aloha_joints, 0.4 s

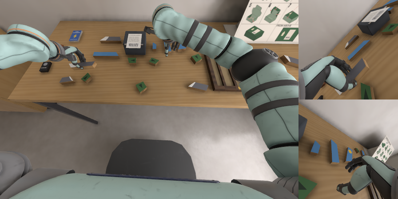R joints 89 31 -59 82 91 -135 147, 628 -78 876, 0 -1 -100, 78 -62 1, 45, tips 13 11 104, 20 68 105, 5 68 105. L joints 64 96 -54 122 80 -70 82, 523 345 878, 0 0 -100, -99 -12 0, 21, tips 13 -23 104, 20 -57 105, 5 -56 105. Torso joints 153. Base. Camera 193 5 1240, 41 3 -91, 5 -100 -1
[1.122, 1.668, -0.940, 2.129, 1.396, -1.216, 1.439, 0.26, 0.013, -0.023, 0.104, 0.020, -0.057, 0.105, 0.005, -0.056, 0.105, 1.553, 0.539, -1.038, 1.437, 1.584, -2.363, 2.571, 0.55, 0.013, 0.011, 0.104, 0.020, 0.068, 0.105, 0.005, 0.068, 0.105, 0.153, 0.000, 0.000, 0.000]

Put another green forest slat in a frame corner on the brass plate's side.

[1.122, 1.665, -0.940, 2.129, 1.396, -1.218, 1.441, 0.08, 0.014, -0.036, 0.100, 0.019, -0.050, 0.103, 0.005, -0.049, 0.103, 1.532, 0.390, -1.060, 1.382, 1.372, -2.156, 2.329, 0.55, 0.013, 0.011, 0.104, 0.020, 0.068, 0.105, 0.005, 0.068, 0.105, 0.153, 0.000, 0.000, 0.000]
